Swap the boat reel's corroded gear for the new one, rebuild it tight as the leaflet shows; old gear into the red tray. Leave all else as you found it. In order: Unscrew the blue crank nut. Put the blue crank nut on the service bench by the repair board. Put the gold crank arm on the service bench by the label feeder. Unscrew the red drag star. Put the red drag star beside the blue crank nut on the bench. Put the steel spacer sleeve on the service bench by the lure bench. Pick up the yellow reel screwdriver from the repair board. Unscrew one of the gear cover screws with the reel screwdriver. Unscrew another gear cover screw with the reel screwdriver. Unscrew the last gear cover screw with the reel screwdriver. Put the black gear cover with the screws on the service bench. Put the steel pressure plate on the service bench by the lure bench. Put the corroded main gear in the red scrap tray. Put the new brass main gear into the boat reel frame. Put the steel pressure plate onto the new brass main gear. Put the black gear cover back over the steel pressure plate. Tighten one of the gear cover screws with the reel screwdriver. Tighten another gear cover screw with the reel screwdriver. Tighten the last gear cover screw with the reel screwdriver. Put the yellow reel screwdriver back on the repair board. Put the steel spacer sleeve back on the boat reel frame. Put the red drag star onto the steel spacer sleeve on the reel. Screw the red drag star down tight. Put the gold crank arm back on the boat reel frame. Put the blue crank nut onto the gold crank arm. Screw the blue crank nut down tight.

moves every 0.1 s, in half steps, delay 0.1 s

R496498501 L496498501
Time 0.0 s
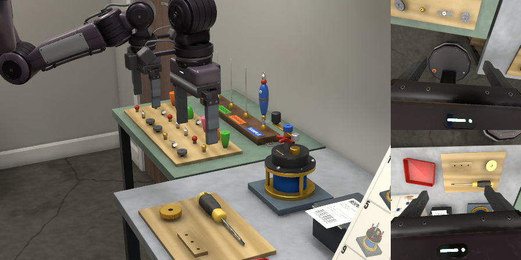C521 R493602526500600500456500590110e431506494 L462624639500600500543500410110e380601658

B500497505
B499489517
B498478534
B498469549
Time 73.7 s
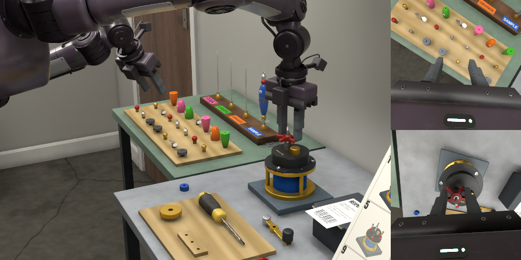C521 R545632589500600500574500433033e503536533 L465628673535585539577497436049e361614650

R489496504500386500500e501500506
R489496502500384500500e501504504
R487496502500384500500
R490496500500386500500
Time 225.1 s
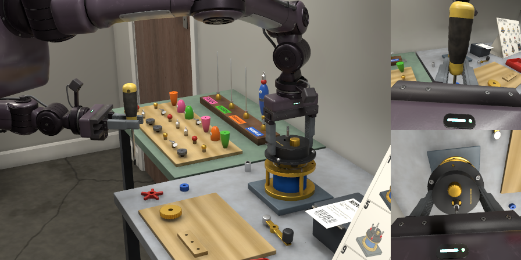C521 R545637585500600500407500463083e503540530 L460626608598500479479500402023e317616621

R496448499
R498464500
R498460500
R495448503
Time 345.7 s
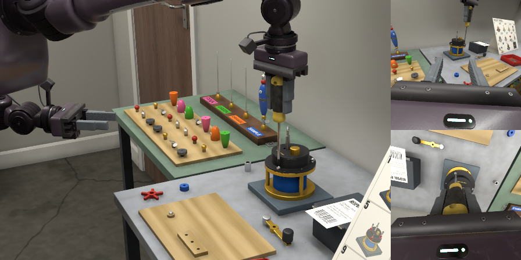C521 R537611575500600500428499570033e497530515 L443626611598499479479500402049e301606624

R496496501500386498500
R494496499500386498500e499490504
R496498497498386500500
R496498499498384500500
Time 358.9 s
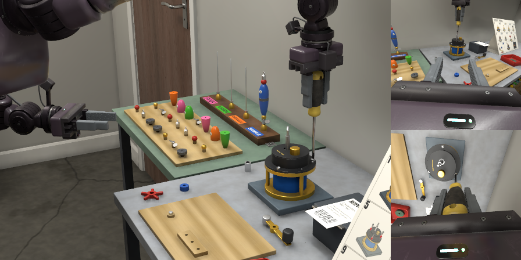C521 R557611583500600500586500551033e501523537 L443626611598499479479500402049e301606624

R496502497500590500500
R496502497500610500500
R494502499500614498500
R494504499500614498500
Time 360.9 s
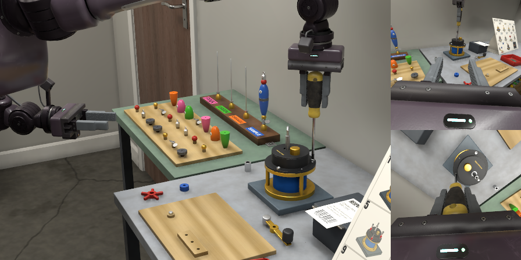C521 R557612583500600499410500544033e503532536 L443626611598499479479500402049e302606624

R500506498502612500500e500502500
R500506498502614500500e500498502
R498506500500614498500
R498506500500614498500
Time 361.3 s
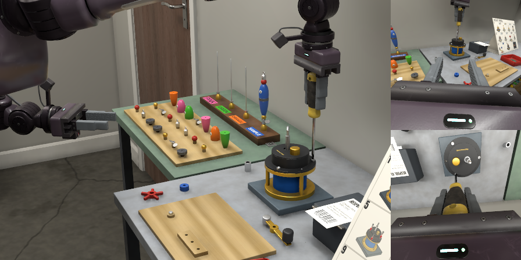C521 R557612583500600500474500597033e503531536 L443626611598499479479500402049e302606624

R498506498500606498500e501510496
R498506498502566498500
R498506500500522500500
R498506500
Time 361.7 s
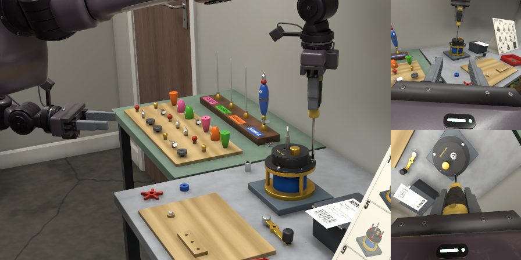C521 R557612583500600500536500593033e503533535 L443626611598499479479501402049e302606624

hold
hold
R498496500
R498490500500492498500e498488500
R498488500500452498500e498484502
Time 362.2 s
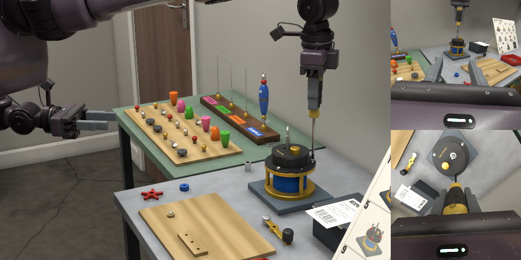C521 R557612583499600500535500594033e503532535 L443626611598500479479500402049e302606624

R496490501500408498500e499486506
R494494501500388500500e498488508
R496496501500386500500
R498498502500386500500
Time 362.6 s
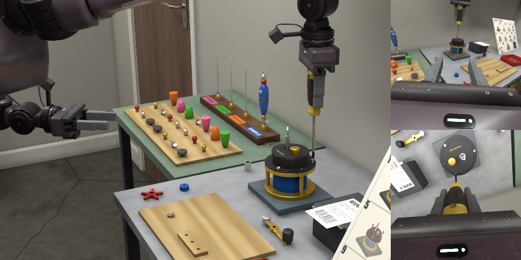C521 R557611583500600500479500598033e503530535 L443626611598499479479500402049e301606624

R496498501500386500500
R496496501500386500500e496482509
R496496499500386500500
R496496499500384498500
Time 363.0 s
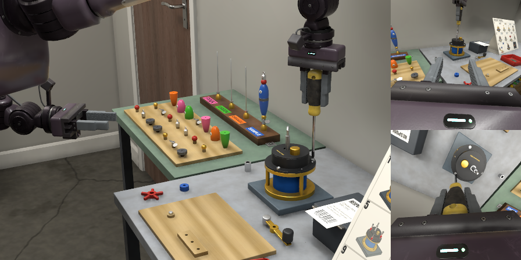C521 R557611583500600500412499547033e502527536 L443626611598500479479500402049e301606624

R494498499500386498500
R496498499500386500500
R496498499498384500500
R496496499500384500500e501500506
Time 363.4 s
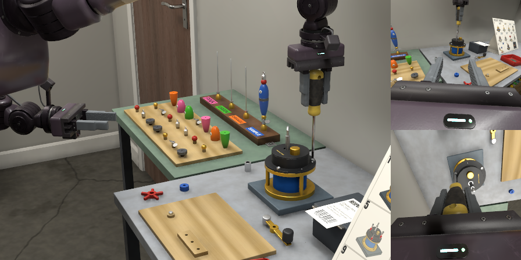C521 R557611583499600500412500453033e501524537 L443626611598499479479500402049e301606624

R494496499500386500500
R494498497500386500500e502504502
R496496499500386498500
R496498497500386500500e502504502
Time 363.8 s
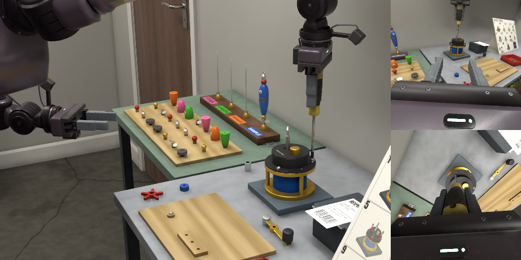C521 R557611583499600500469500405033e501524536 L443626611598499479479500402049e301606624

R498496500500384500500
R498498500500386500500e501502504
R498498500500386500500
R496500497500386500500e501502504
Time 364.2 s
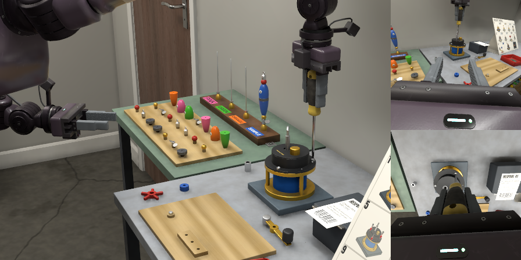C521 R557611583500600500562500421033e501524536 L443626611598499479479500402049e301606624

R496500499500392500500
R496504499500434500500
R498506500500484500500
R496506499500544500500
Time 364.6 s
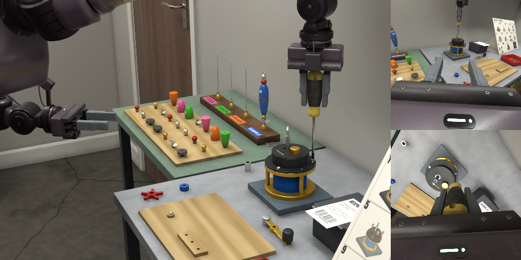C521 R557611583500600500596500471033e501524536 L443626611598499479479500402049e301606624

R496504499500592500500
R496504499500612500500
R496506499502616500500
R496506499502618500500e503514496
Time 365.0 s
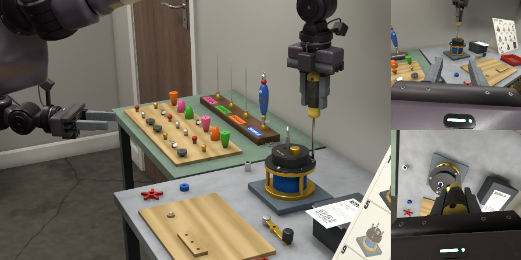C521 R557612583500600499567500425033e502527536 L443626611598499479479500402049e301606624

R496506501502618500500
R498506502500616500500
R498506502500618500500e502512500
R498506502502618500500
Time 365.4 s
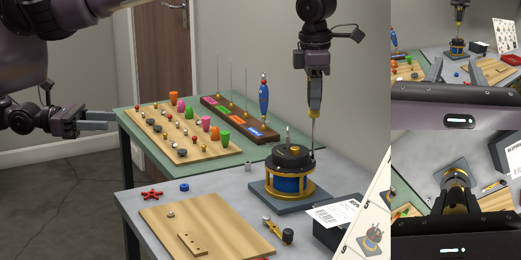C521 R557612583500600499475500403033e503530536 L443626611598499479479500402049e302606624

R498506500502616500500
R498506500502616500500
R498506500502618500500e500502500
R498506500502618500500
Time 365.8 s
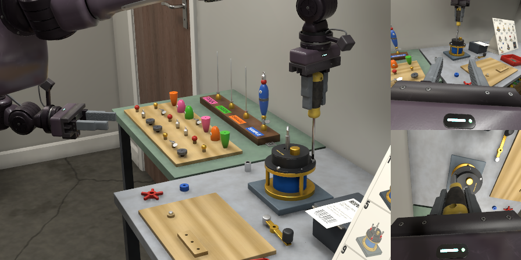C521 R557612583500600500410500457033e503531535 L443626611598499479479501402049e302606624

R498506502500616500500e501504504
R498506500502616500500e500498500
R498506500502616500500
R498506500502618500500e502504502
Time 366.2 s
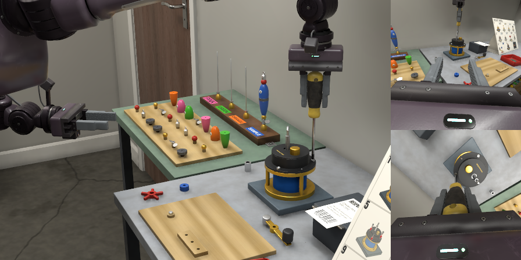C521 R557612583500600500409500541033e503531536 L443626611598499479479500402049e302606624

R498506500502618500500
R498506500500616498500e501510496
R498506498502616498500e500498498
R498506498502618500500
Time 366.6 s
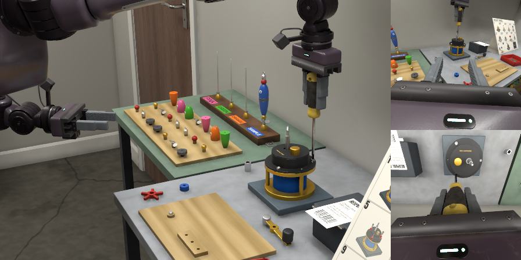C521 R557612583500600499463501593033e503532536 L443626611598499479479500402049e302606624

R498506498502608500500
R498506500500568500500
R496506499500526498500
hold
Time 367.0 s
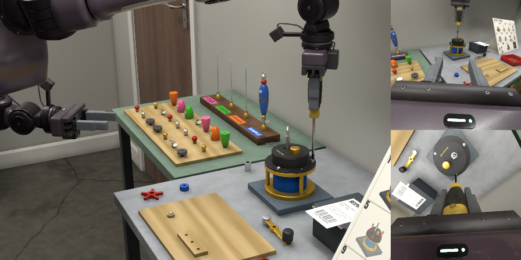C521 R557612583500600499535501594033e503533536 L443626611598499479479500402049e302606624

R498506498502502500500
hold
hold
R498498500
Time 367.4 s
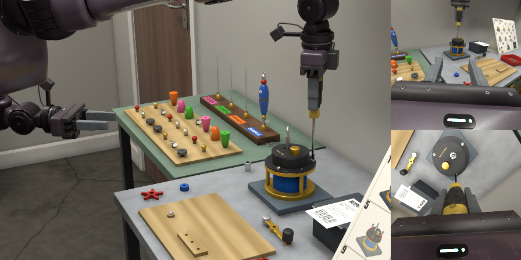C521 R557612583500600500535500594033e503533535 L443626611598499479479500402049e302606624

R498490500500492498500e498490500
R498488500500452498500e498484502
R496490501500410498500e499486506
R494494501500390500500e498488508
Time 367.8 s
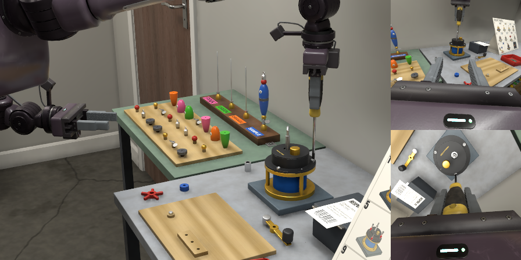C521 R558611583500600500520500598033e503531535 L443626611598500479479500402049e301606624

R496496501500386500500
R498496502500386500500
R496498501500386500500
R496498499500386500500e497484507
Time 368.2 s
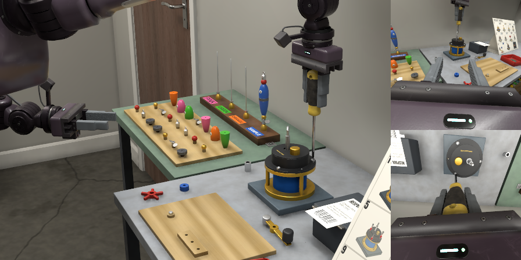C521 R558611583500600500440500580033e503529536 L443626611598499479479500402049e301606624

R496498499500386498500
R494496501500384498500
R494496499498386500500e496484511
R496498499498386500500
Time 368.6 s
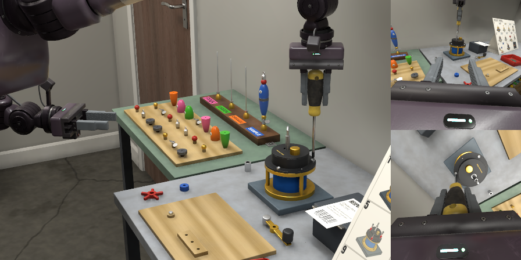C521 R557611583500600500400500505033e502526536 L443626611598499479479500402049e301606624

R496498499500386500500e499494506
R496496499500384500500e502506500
R496498497500386500500
R496498497500386500500e501502504
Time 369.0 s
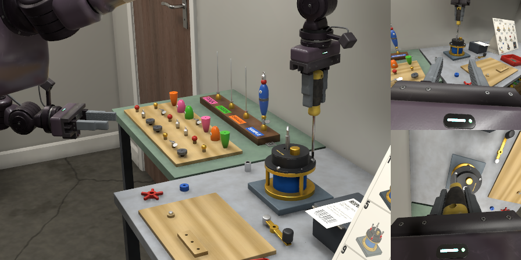C521 R557611583500600500440500420033e501524537 L443626611598499479479500402049e301606624

R496496499500384500500
R496496499500384500500e501502504
R496496499500386500500
R496498497500386500500e502502502
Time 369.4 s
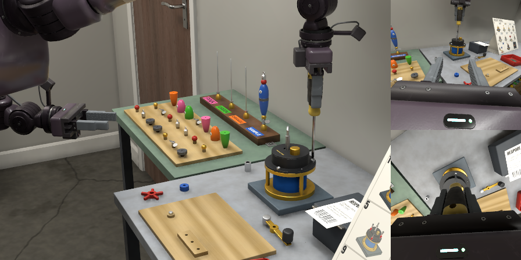C521 R557611583500600500513500401033e501524537 L443626611598499479479500402049e301606624

R498496500502384500500
R498500498500386500500e502506502
R498502500500394500500
R496506499500434500500
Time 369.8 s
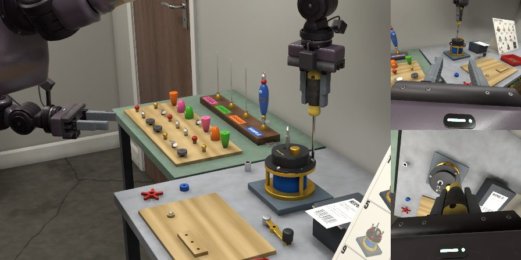C521 R557611583500600500584500446033e501524536 L443626611598499479479500402049e301606624

R496506501500484500500
R496504499500544500500
R496504499500592500500
R496506499502612500500
